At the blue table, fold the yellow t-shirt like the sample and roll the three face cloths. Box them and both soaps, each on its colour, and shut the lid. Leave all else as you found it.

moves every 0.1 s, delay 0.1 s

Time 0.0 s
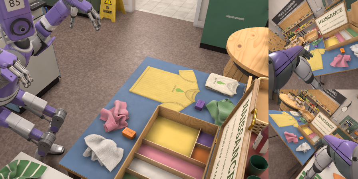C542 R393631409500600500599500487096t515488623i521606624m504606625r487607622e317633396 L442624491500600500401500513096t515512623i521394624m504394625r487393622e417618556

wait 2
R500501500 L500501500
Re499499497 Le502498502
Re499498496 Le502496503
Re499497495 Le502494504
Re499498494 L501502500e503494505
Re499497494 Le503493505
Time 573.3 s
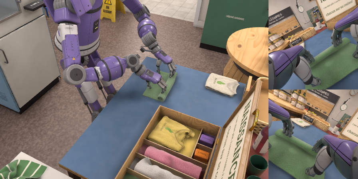C542 R527718500523597508591481464061t515509624i521584625m504585625r487585622e428671466 L541717530508597477416519551059t515490625i521416625m504416626r488415622e507669629

R499500500
hold
hold
R500501500501500501500 L500501500501500501500e504497500
L499501500501500502500
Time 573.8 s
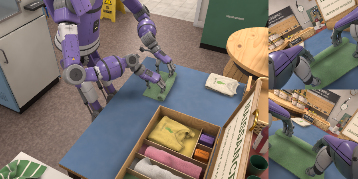C542 R527718500522597508592482464061t515509624i521584625m504585625r487585622e428671466 L540718530508597477416518551059t515490625i521416625m504416626r488415622e507669629

R500501500501500502500 L499501501501500502500
R499501501501500503500 L499501501502500503500
R499501501501499503500 L499501501
L500500500501500502500
R500500499500500500500 L499500500500500500500
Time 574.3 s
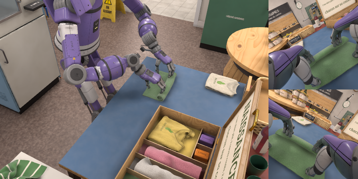C542 R526718500518598510593487465061t515509624i521584625m504585625r487585622e429670465 L539718530504598480415514551059t515490625i521416625m504416626r488415622e509668628

R500499500499500498500 L500499500499500498500
R500499500499500497500 L499500501498500497500
R499499501499500496500 L500499501498500497500
R499499500499500496500 L500499500498500497500
R499499500498500497500 L500498500498500496500
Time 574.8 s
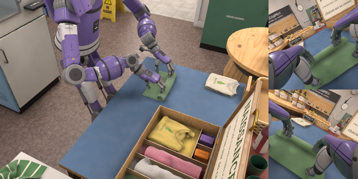C542 R526718500522597508592482465061t515509624i521584625m504585625r487585622e428671466 L539718530507597478416518551059t515490625i521416625m504416626r488415622e507669629

R500498500498500497500 L499498500498500497500
R500498501499500497500 L500498500498500497500
R500499500499500497500 L500499500498500498500
R500499499 L500499500498500498500
R500498500499500498500 L500498500499500498500
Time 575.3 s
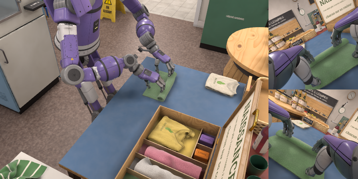C542 R526717500527596506591476465061t515509624i521584625m504585625r487585622e426672466 L539717530512596474417524550059t515490625i521416625m504416626r488415622e506669630

L500498500499500498500
R500498500499500498500 L500498500
R500498500 L500498500499500499500
R500498500500500498500 L500498500499500499500
L499499500499500499500
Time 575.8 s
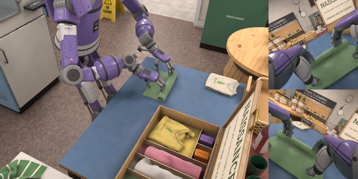C542 R526716500530595505590473466061t515509624i521584625m504585625r487585622e425672467 L540716530515595473417527550059t515490625i521416625m504416626r488415622e505670631

hold
L500500500
R500500500
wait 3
R496500502t500503500i500498500r500498500 L497500501t501498500i500502500m500501500r500501500
R493500503500500501500t501511500i499494500m500497500r500496500 L494500503501500501500t501489499i500506500m500504499r500503500
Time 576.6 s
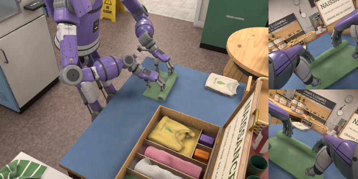C542 R526715500531595505590472466061t515509624i521584625m504585625r487585622e424672467 L540715530515595472418528549059t515490625i521416625m504416626r488415622e504670631

R491500504500500502500t500503500i500497500m500496500 L493500504t500497500i500503500m500504500
R492500503t501512499i500493500m500495500r500496500 L494500504501500501500t500489498i500508499m500505499r500504500
R492500503501501502500t500499500i500499500m500498500r500498500e498498497 L495501504501500501500t500501500i500501500m500502500r500502500
R493500504t499500500i500498500m500495500r500496500 L495501503501500502500t500495500i500503500m500502500r500504500
R494500503501500501500t500505500i500496500m500497500 L495500503t501487498i500508499m500505499
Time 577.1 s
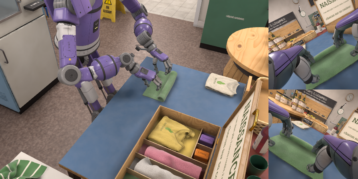C542 R522715502529596506590475465046t516518624i521578625m504580625r487580622e422672466 L536716532514595474417526550044t515482624i521423625m504421625r488420622e503670633

R495501503t500501500i500498500m500499500 L496500502501500501500t500499500i500503500m500504500r500504500
R495501502500500502500t500501500i500499500m500499500r500497500 L496501502501500501500t500497500i500503500
R495501502500500502500t500510498i500494499m500495499r500496500 L496501502501500502500t499505501i500499501r500503500
R497501501501500502500t500501500i500498500m500498500r500498500 L497501502501500502500t500500501r500503500
R497503501501500503500t500501500i500497500m500496500r500496500 L498502502502500502500t500493499i500505499m500502500r500504500
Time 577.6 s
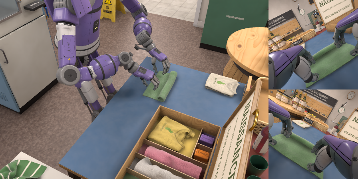C542 R519716503526596506591477465033t515525623i521572625m504575625r487574622e421671466 L534716533511596475416522550035t515477624i521427625m504425625r488425622e503669634

R498506500502500505500t500498501m500496501 L498505501503500504500t500499500i500502500m500504500
R499509501503500507500t500506499i500497500m500499500r500496500 L499509500504500506500t500493499i500505499m500502500r500503500e508497495
R500510500503500506500t502521495i500489498m500496499 L500511500503500506500t500503500i500500501
R501510500502500505500t500499500i500500501m500499500r500498500 L501510500503500505500t500501500r500502500
R500509500t500503500i500497500m500496500 L500508500t500495499i500503499m500503499
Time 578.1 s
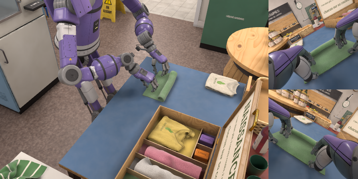C542 R518720503517598510592487464017t516535622i521565624m505570625r487570622e423671466 L533720534503598480415513551028t515473624i521431625m504428625r488430622e505669632

R500505501t499490503i500504501m499498501 L500505500501500501500t500501501i500501500m500502501
Rt499493502 Lt500499500i500503499m499500500r500503500
Rt499491502 L500502500t500494499i500506499m500502500r500506500
R499503500t499495501i500499500r500497500 Lt501487497i499510498m500504499
Ri500498500m500498500r500498500 Lt502479492i499513496m500507498
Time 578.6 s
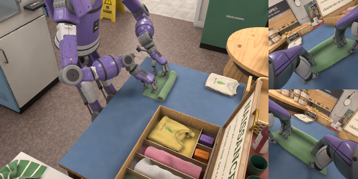C542 R518721503516598510593489464023t515530624i521568625m504568626r487568622e424671466 L533721534501598481415511551015t516465623i521439624m504431625r488435622e506669631

Rt500498501i500497500m500496500r500497500 Lt503476490i499514495m500509497r500504499
R500503500500500501500t500504499i500496499m500497499r500495500 Lt502483493i500511496m500507498
Rt502518494i499489496m501494497r500495500 L501501500t501488495i500509497r500504500
R500503499t503530488i499483494m501491496r500496500 Lt501492497i500508498m500501501r500504500
Rt503527488i499485495m500491497 Lt500496499i500507499m500499502r500504500
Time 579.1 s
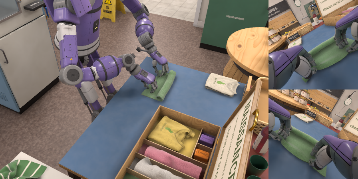C542 R518721503515598511593489464004t517541620i520558623m504563624r487562622e424671466 L533721534501598481415511551001t516457620i521442623m504440622r488439621e506669631

R500502499t503520490i500487496m500493498r500498500 Lt500497499i500506499
Rt502513494i500487496r500497500 L501502499t500495499i499507499m500500501r500503500
R501502499t499482507i501503502m500505504r500499500 Lt500493498i499508498m500501500
R502502499t500492504i500501500m500503503r500496500 L502502499t501489496i499510497m500502500r500503500
R502502499t499487505i500502501m500503503r500499500 L502502499t502479490i499516493m500505498
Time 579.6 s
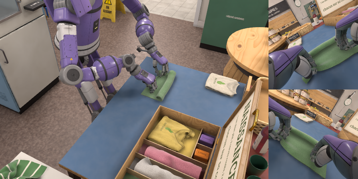C542 R519721503516598510593489464000t516542622i521558624m504557623r488559621e424671466 L534721533502598481415511551001t516459622i521443625m504441623r488443622e506669631

R502502499t500499501i499500500m500502501r500497500 L502502499t503475487i499518492m500506498r500502500
R503502499t501514495i499492497m500499499 L502502499t504468482i499522490m500507497
R503502499t504528486i499483493m500494497 L503502498t505467481i500523489m501507497r500501500
R503502498t505532480i499481491m500492496 L504502498t505467480i500525488m501508497r500501500
R503502498i499480491m500493497r500500501 L503502498t504467480m501509497r500501501
